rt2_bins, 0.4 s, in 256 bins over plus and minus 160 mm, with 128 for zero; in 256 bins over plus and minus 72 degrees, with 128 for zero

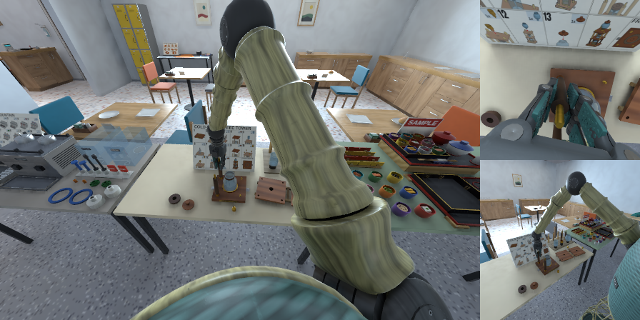R 795 -242 138, 1 0 -100, -70 -72 -1, 20. Base. Head -27 41. Camera 126 -37 772, 67 -34 -65, -45 -89 0

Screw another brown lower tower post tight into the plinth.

0 128 130 127 129 128 123 255 128 128 128 128 128
